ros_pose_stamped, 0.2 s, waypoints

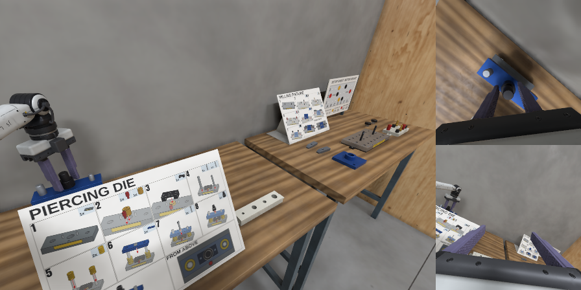R 371 -129 1397, 67 74 -7, 69 -59 42, 128. L 352 718 1005, 0 0 -100, 95 30 0, 52. Base. Head 28 28. Camera 151 43 1405, 78 41 -47, 47 -88 0
right_pose: {position: {x: 0.3714, y: -0.1289, z: 1.3968}, orientation: {x: -0.590, y: -0.433, z: -0.668, w: 0.135}}
right_gripper: {position: 0.1280}
left_pose: {position: {x: 0.3521, y: 0.7181, z: 1.0047}, orientation: {x: -0.590, y: -0.807, z: 0.001, w: 0.002}}
left_gripper: {position: 0.0519}
base: {forward: 0.0000, left: 0.0000, turn_left: 0.000}
head: {pan: 0.487, tilt: 0.490}

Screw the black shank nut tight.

left_pose: {position: {x: 0.3519, y: 0.7182, z: 1.0038}, orientation: {x: -0.591, y: -0.806, z: 0.000, w: 0.003}}
left_gripper: {position: 0.0119}
base: {forward: 0.0003, left: -0.0001, turn_left: 0.000}
